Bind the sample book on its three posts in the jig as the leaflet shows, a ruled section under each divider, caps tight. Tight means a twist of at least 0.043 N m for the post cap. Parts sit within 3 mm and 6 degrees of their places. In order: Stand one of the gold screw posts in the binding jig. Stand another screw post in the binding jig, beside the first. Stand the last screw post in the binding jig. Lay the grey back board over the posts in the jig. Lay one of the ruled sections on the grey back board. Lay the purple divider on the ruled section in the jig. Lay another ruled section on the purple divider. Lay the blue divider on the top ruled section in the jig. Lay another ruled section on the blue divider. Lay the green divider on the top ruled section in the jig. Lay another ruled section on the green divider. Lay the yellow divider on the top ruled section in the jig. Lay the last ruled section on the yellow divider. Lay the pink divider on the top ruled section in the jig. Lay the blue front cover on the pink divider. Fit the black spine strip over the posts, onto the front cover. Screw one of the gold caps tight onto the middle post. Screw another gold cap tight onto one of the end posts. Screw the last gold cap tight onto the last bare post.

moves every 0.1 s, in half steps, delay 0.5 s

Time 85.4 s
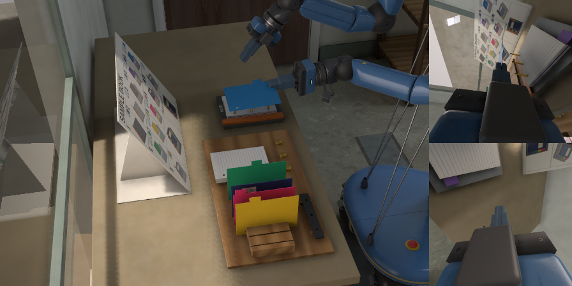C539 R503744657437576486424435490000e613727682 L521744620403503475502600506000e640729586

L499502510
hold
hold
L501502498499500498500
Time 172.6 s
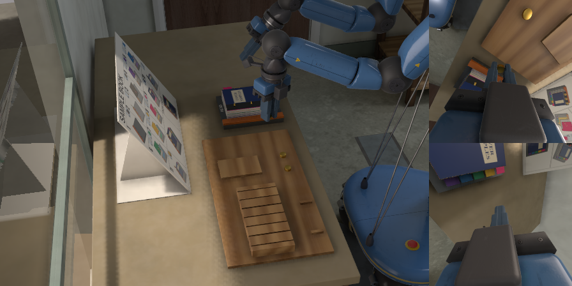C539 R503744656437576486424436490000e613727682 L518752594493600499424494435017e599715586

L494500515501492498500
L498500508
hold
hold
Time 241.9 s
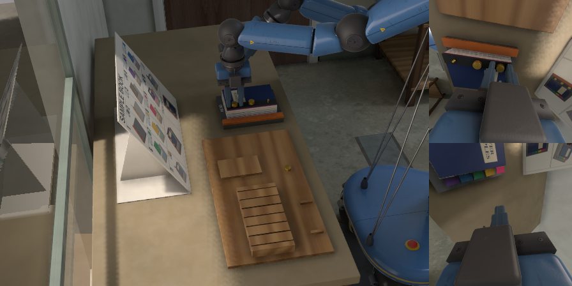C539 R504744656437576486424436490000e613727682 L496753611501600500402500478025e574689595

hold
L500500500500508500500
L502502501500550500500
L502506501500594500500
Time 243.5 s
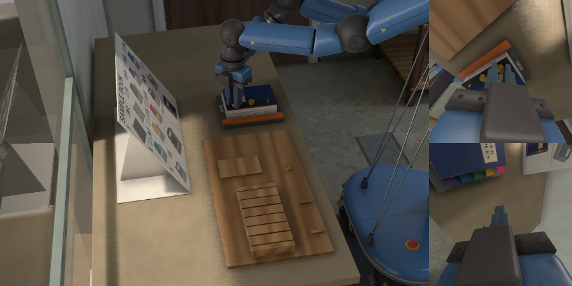C539 R504744656437576486424436490000e613727682 L496754611500600500428500569016e574690595

L502510499500618500500
L502512499501616498500
L502514499501616498500
L502514499500618500500
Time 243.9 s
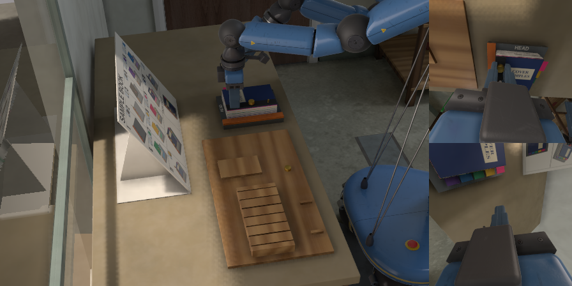C539 R504744656437576486424436490000e613727682 L496754611500600500508500600016e574690595

L502516499500618500500
L502518499498616499500
L502518499498616499500
L502516499501610498500
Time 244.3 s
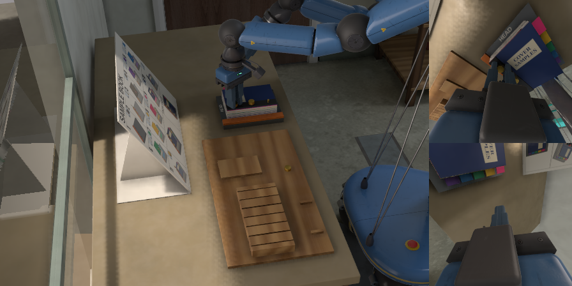C539 R504744656437576486424436490000e613727682 L496754611500600500582500557016e574689595

L502510499501568498500
L501502498501524498510
L500500500501504498509
hold
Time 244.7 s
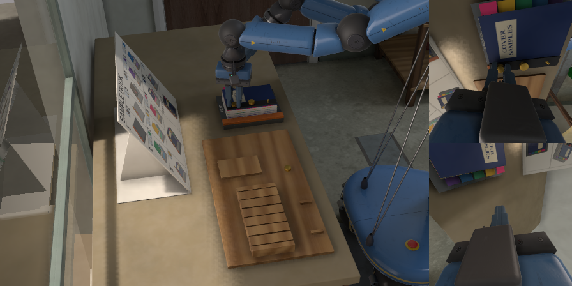C539 R504744656437576486424436490000e613727682 L496754611499600500596501471016e574689595

hold
hold
hold
hold
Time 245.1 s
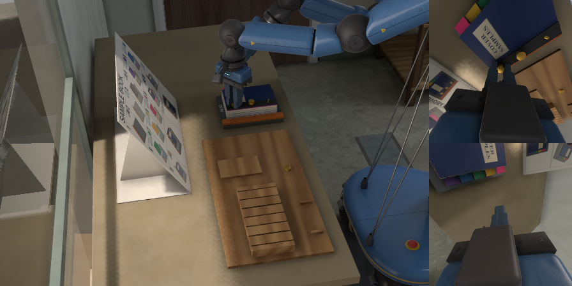C539 R504744656437577486424436490000e613727682 L496754611500600500576500435016e574690595

L502494499
L502486499498500501500
L502488501
L499492502500500500500
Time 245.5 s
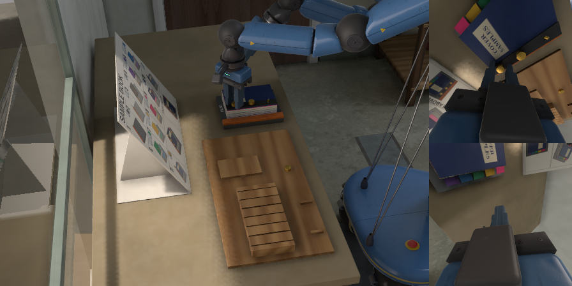C539 R504744656437576486424436490000e613727682 L496754611500600501576500435025e574689595

L500496500
hold
hold
L500500500500500500488
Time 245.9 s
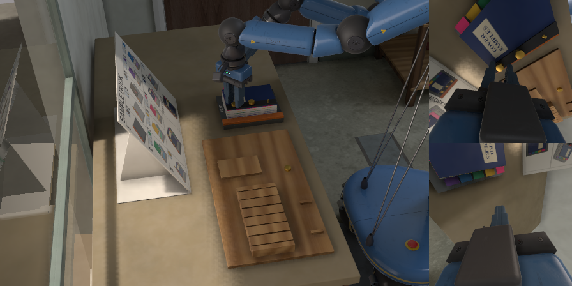C539 R503744656437576486424436490000e613727682 L496752611500600500576500435025e575690595

hold
hold
hold
hold
L500502500
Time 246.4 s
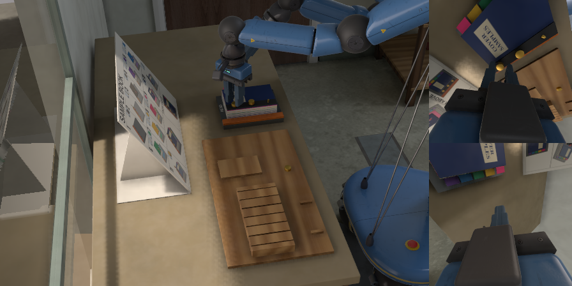C539 R503744656437576486424436490000e613727682 L496751611500600500576500435025e574690595

L502508501
L502512499
L502520499
L505526497
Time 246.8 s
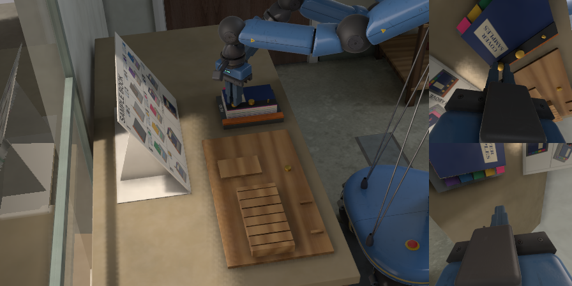C539 R504744656437576486424436490000e613727682 L496751611500600500576500435013e574690595

L505532497501506498500
L505534497501530498500
L505534497499558498500
L505534497499572496500
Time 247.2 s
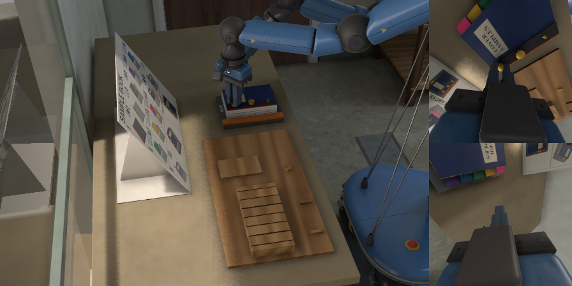C539 R504744656437576486424436490000e613727682 L496752611499600500576500435013e574690595

L505534497499570496500
L505534497499542498500
hold
L507532498501504496500
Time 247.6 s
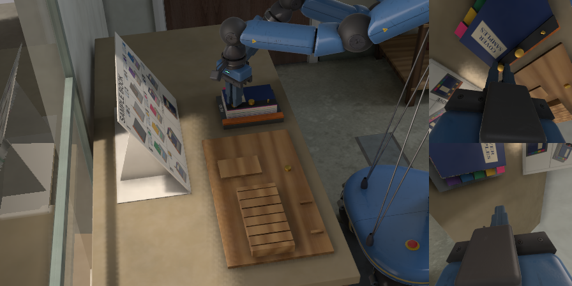C539 R504744657437576486424435490000e613727682 L496752611498600500565501424014e574690595

hold
hold
L505520497
L504508499499500496516
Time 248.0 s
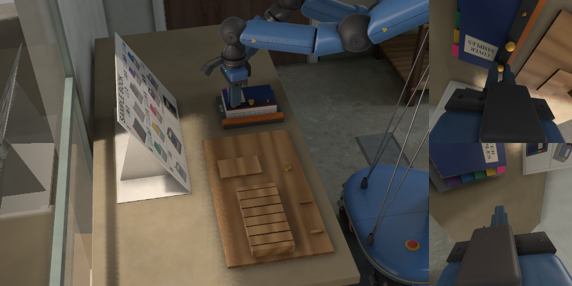C539 R504744657437576486424435490000e613727682 L496752611498600500531500405014e574690595

L501496498
L501486498500496500500
L504484495501486502500
L509490492501476502500
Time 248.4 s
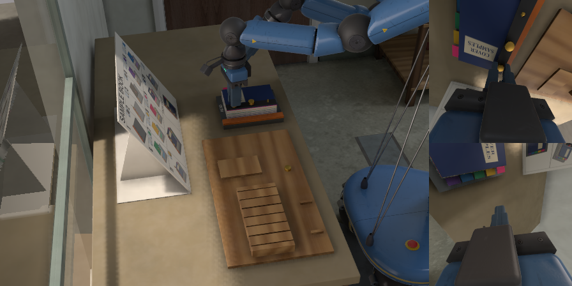C539 R504744657437576486424435490000e613727682 L496752611499600500530500405014e574690595

L513498485501462502500
L515500479503448503500
L517500472503432505500
L520500468503420505500
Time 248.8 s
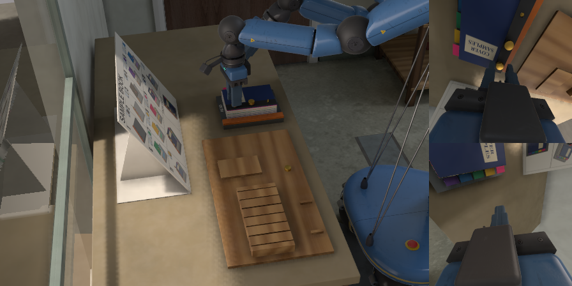C539 R503745656437577486424436490000e613727682 L496750610500600500533500406030e575691595

L525500466504412507500
L526500462504406507500
L529504459505404506500
L531506453503404503500
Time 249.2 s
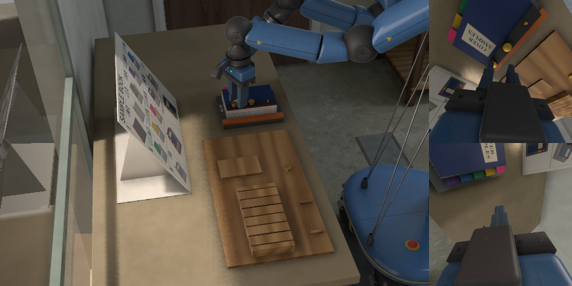C539 R504744656437576486424436490000e613727682 L499750607497600501563503422030e578696593

L534510443504404501500
L538512436506404500500
L541514431507404498500
L541516431507404498500
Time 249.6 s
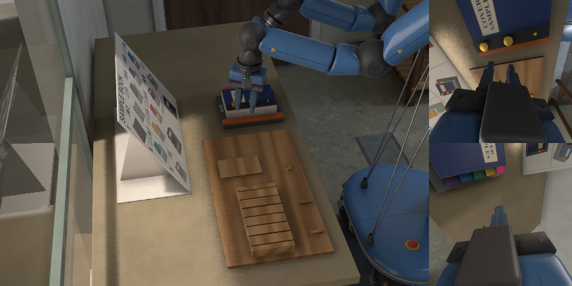C539 R504744656437576486424436490000e613727682 L504750598491600500598509480030e586705589

L541516431507404498500
L541516431507404498500
L541514431507404498500
L541514433507406498500
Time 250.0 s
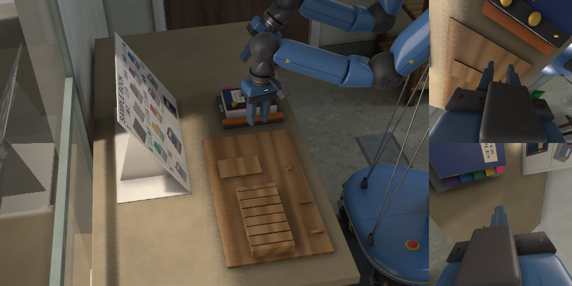C539 R503744656437576486424436490000e613727682 L512752585491600497585509552030e594712584

L537514438505416497500
L531514446504426499500
L522516463503440497500
L511516476501454496500
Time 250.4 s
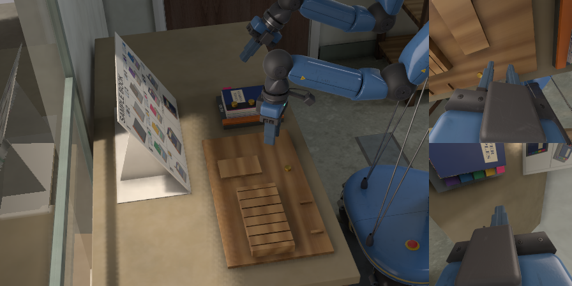C539 R504744656437576486424436490000e613727682 L521755570495600498528504596030e601716577

L505516485501466496500
L503514490501476496500
L502508494501484498500
L504504495500488500500
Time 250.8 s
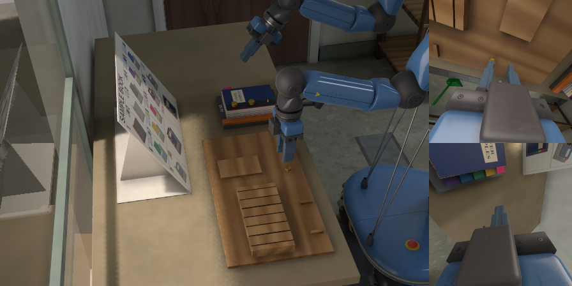C539 R504744656437576486424436489000e613727682 L528759557497600500467499594030e606719572

L503502497
hold
hold
hold
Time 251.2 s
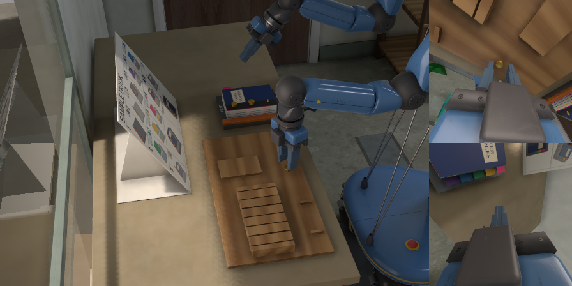C539 R503744656437576486424436490000e613727682 L529762554500600500445500584030e606719571

hold
L498506501
L498512501
L498514499
L500512500
L500508500
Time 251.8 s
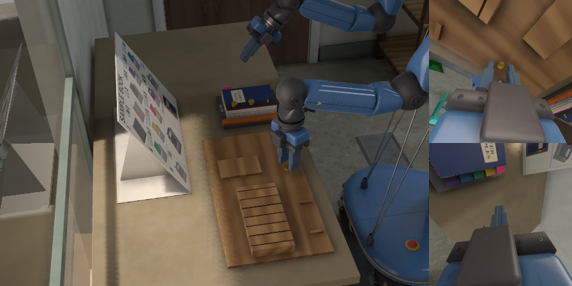C539 R504744656437576486424436490000e613727682 L530762553500600500442500582030e606719570

L500504500
L500502500
hold
L502500501500500500470
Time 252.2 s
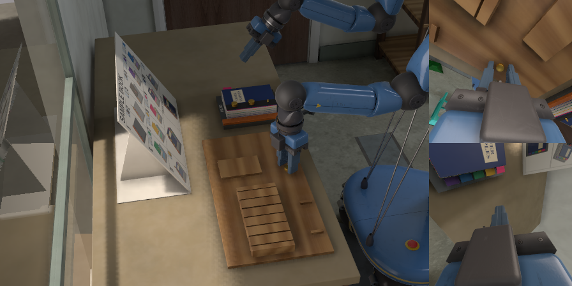C539 R504744656437576486424436490000e613727682 L529765553500600500442500582030e606719570

hold
hold
hold
hold
hold
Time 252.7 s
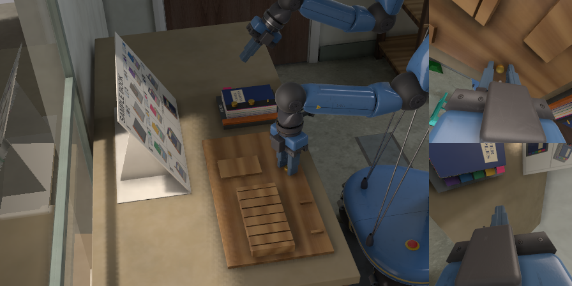C539 R504744656437576486424436490000e613727682 L529766553500600500442500582030e607719570

hold
hold
L499486504500488500500
L496474507499474502500
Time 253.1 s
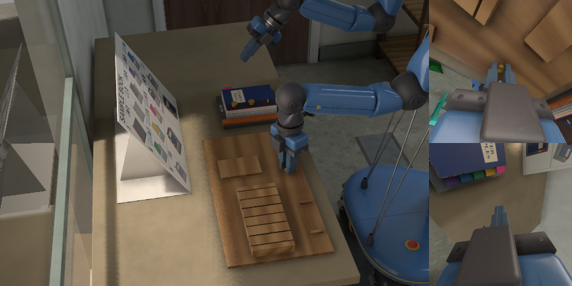C539 R504744656437576486424436490000e613727682 L529766553500600500442500582016e607719571

L496464513499464504500
L496460522501454504500
L494466542503448505500
L493476565503442505500
L491482585503434503500
L490480597505426504500
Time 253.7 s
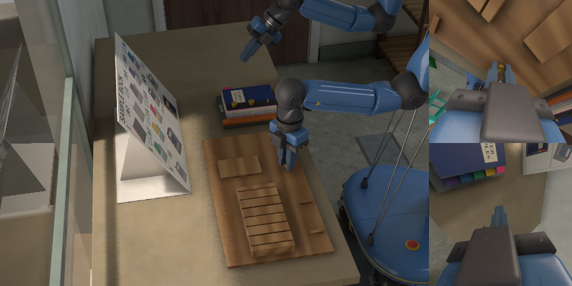C539 R504744656437576486424436489000e613727682 L529762554499600500432499573016e606719571

L490480603505420506500
L489480605505418506500
L491482602507420504500
L490484597507420504500
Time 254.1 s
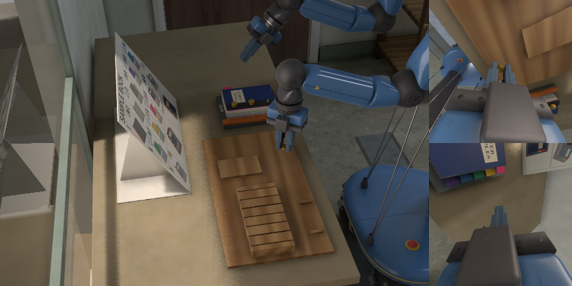C539 R504744656437576486424436489000e613727682 L528756565495600500408496539016e607719574

L491492585506424502500
L494498569505432497500
L495502551506444495500
L495502538504454495500
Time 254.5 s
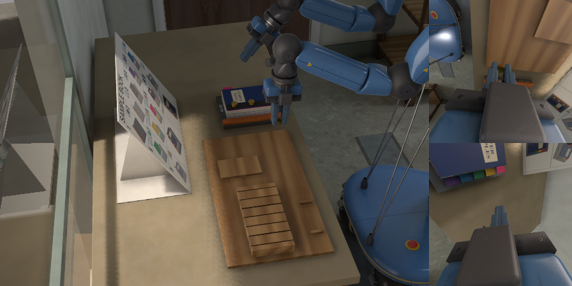C539 R504744656437576486424436490000e613727682 L525751589492600499403492479016e606719582

L498504529504466495500
L498502520503476497500
L500500513502482499500
L500500508502488501500
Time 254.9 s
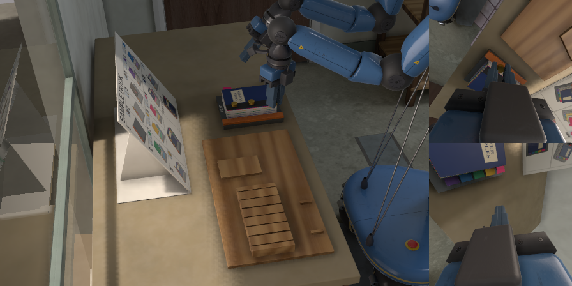C539 R504744656437576486424436490000e613727682 L524750606493600498428494431016e603717590

hold
L501500502
hold
hold
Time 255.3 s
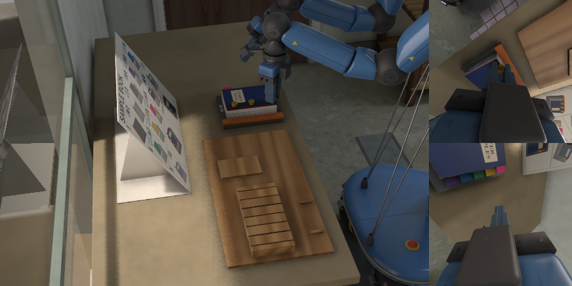C539 R503744656437576486424436490000e613727682 L523751612497600499447498415016e600715593

hold
L488500505499500496500
L480500511500500492500
L485500508
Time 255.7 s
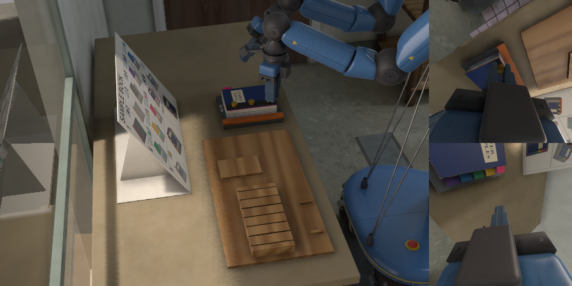C539 R504744656437576486424436490000e613727682 L523751613496600500450498414016e600715593

L495504503
L500504500
L502504501
L502506501
L500506500
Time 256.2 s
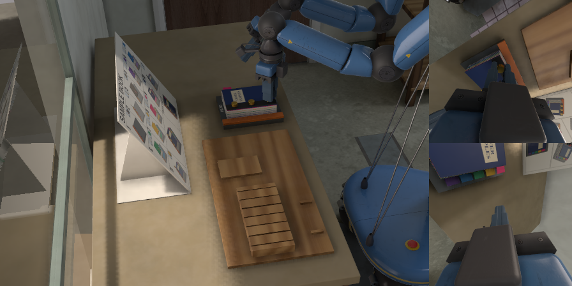C539 R504744656437576486424436490000e613727682 L521751614500600500450499414016e596712594

L500506500
L500504500
hold
hold
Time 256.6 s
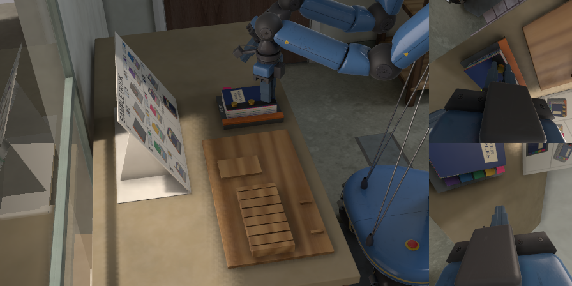C539 R504744656437576486424436490000e613727682 L520752614500600500450500414016e596712594

L502504499500548500500
L502508499500598500500
L502508499501614498500
L502508499501616498500
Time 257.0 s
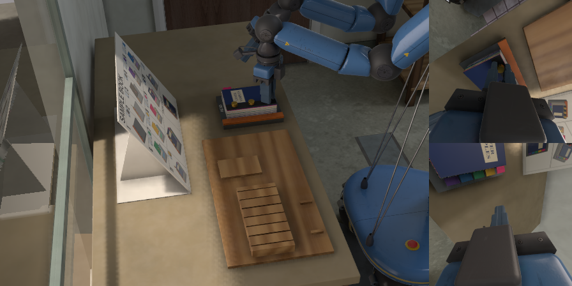C539 R504744656437576486424436490000e613727682 L520753614500600500450500414016e596712594

L502508499501616498500
L502508499499616498500
L502508499498616499500
L502508501501616498500
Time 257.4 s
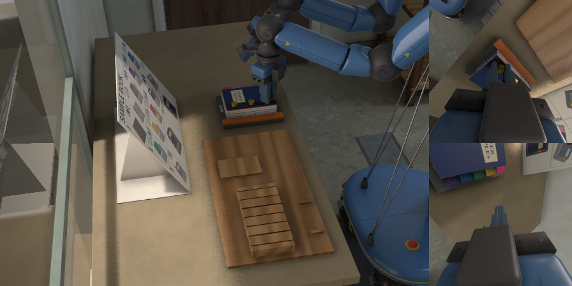C539 R504744656437576486424436490000e613727682 L521753614499600500422499437016e596712594

L501508498501618498500
L501508498501618498500
L502506499500616500500
L502506501498616499500
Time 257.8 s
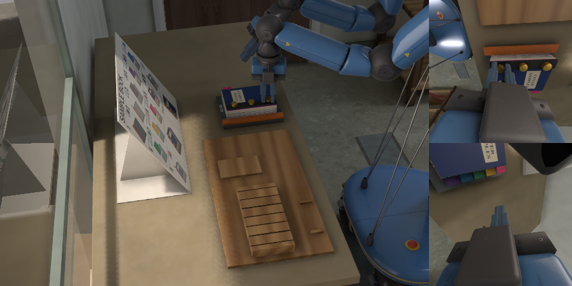C539 R504744656437576486424436490000e613727682 L521753614500600500402500520016e596712594

L500506500498616499500
L501506498501616498500
L501506498501616498500
L502506501500616500500
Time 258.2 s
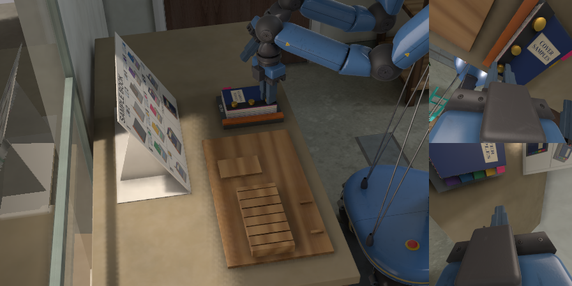C539 R504744656437576486424436490000e613727682 L521753614500600500454500589016e596712594

L502506501500618500500
L502506499500616500500
L501506498500616500500
L500506500498616499500
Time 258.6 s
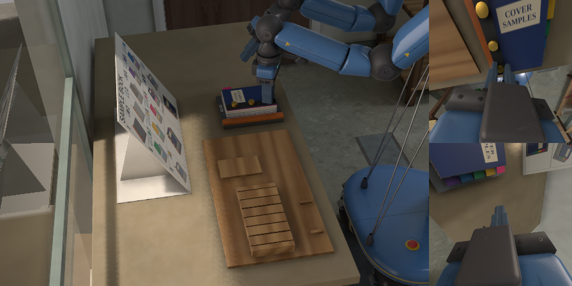C539 R504744656437576486424436490000e613727682 L521753614500600500539500592016e596712594

L502506501498616499500
L502506501501616498500
L501506498501618498500
L501506498500618500500
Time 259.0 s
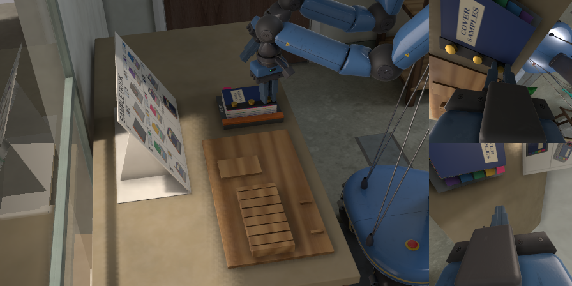C539 R504744656437576486424436490000e613727682 L521753614500600500596500528016e596712594

L502504501500616500500
L502504501500608500510
L500504500501568498509
hold
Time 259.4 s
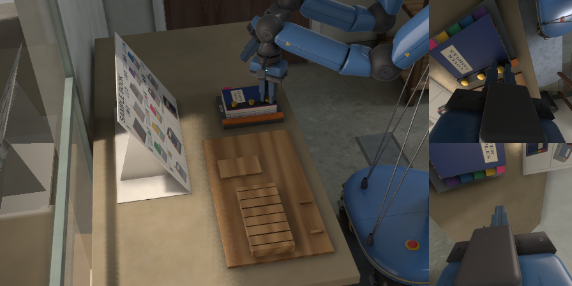C539 R504744656437576486424436490000e613727682 L521753614500600500582500443016e596712594

L502504499500504500500
hold
L500498500
hold
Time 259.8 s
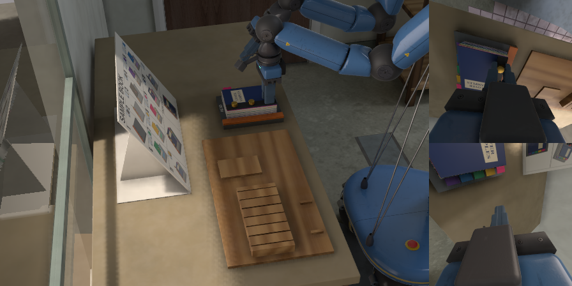C539 R504744656437576486424436490000e613727682 L521753614500600500510500401016e596712594

hold
hold
hold
hold
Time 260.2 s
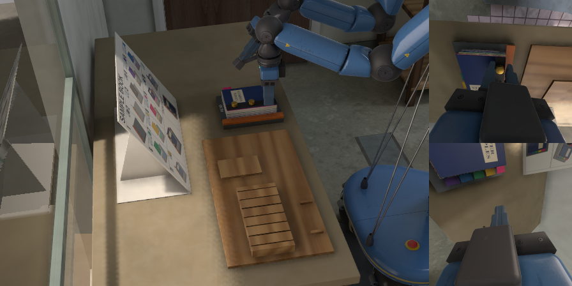C539 R503744656437577486424436490000e613727682 L521754614500600500500500400025e596712594

L502498501500450500500
L501496502500402500500
L499496502500386500500
L500498500500386500500
L501500498498386499500
L500500500498384499500
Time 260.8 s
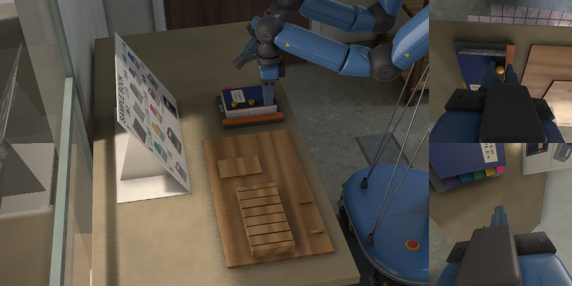C539 R503744656437576486424436490000e613727682 L521754614500600500500500400025e596712594

L500498500500384500500
L500500500500386500500
L502500501500384500500
L502500501500384500500
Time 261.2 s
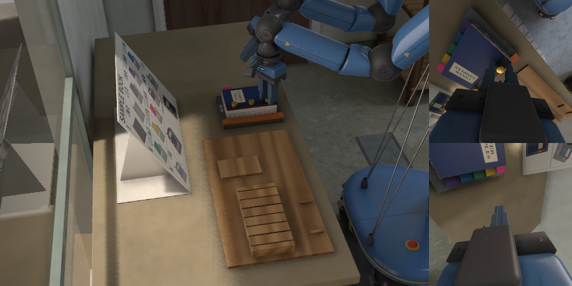C539 R504744656437576486424436490000e613727682 L521753614500600500572500431025e596712594

L500500500500386500500
L500500500500386500500
L500498500500384500500
L500498500500384500500
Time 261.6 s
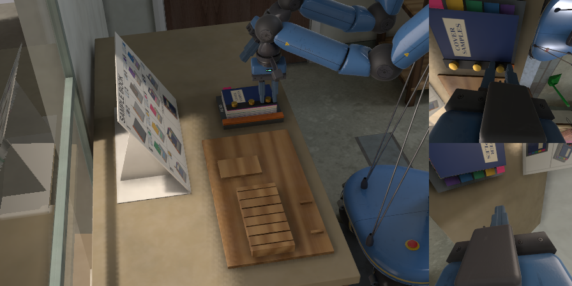C539 R504744656437576486424436490000e613727682 L521753614500600500599500513025e596712594

L500500500500386500500
L500500500500386500500
L502500501498384499500
L500500500498384499500
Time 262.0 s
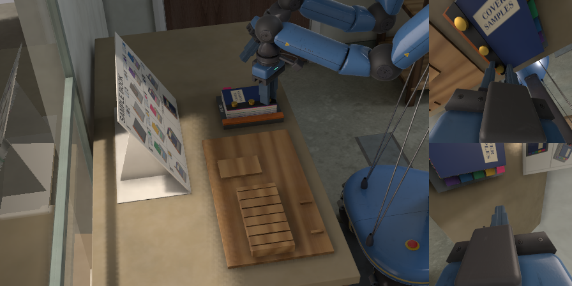C539 R504744656437576486424436490000e613727682 L521753614500600500553500585025e596712594

L500500500500386500500
L501498498499386502500
L501498498499386502500
L502500501500384500500
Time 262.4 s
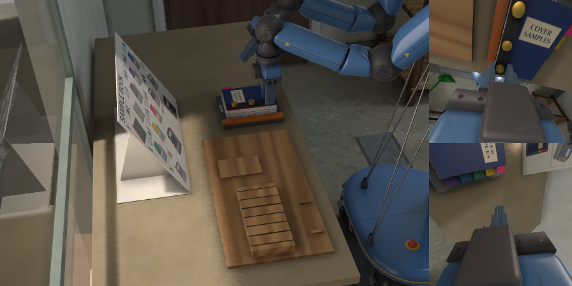C539 R504744656437576486424436490000e613727682 L521753614500600500468500595025e596712594

L502500501500384500500
L500500500500386500500
L500500500500384500500
L500498500499392502475
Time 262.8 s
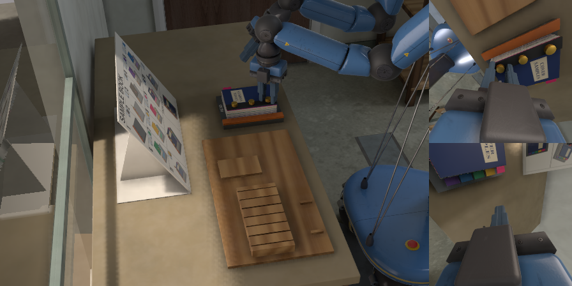C539 R504744656437576486424436490000e613727682 L521753614500600500406500535025e596712594

L500498500499434502500
hold
hold
L500500500500500500500
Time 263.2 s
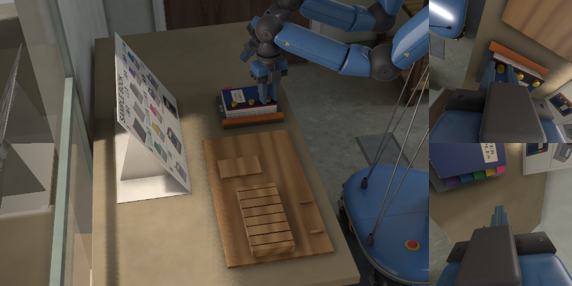C539 R504744656437576486424436490000e613727682 L521753614501600500414500450025e596712594

hold
L500500500500508500500
L500504500500550500500
L502508501500592500500
